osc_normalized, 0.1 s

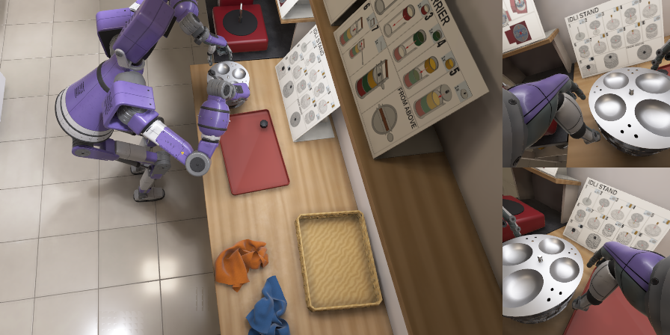R 506 -112 131, -4 28 -96, 99 15 0, 52, tips 14 1 125, 15 92 126, 6 44 74, -10 40 66. L 474 89 131, 5 -28 -96, -99 -16 0, 51, tips 15 -2 124, 15 -92 125, 6 -44 74, -10 -40 66. Base. Camera 245 -1101 1551, 16 41 -90, 97 -22 7

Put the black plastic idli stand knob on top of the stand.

[0.003, -0.020, 0.056, 0.000, 0.000, 0.000, -0.08, 0.000, 0.000, 0.000, 0.000, 0.000, 0.000, 0.000, 0.000, 0.000, 0.000, 0.000, 0.000, 0.005, 0.003, 0.062, 0.000, 0.000, -0.014, -0.07, 0.000, 0.000, 0.000, 0.000, 0.000, 0.000, 0.000, 0.000, 0.000, 0.000, 0.000, 0.000, 0.000, 0.000, 0.000]
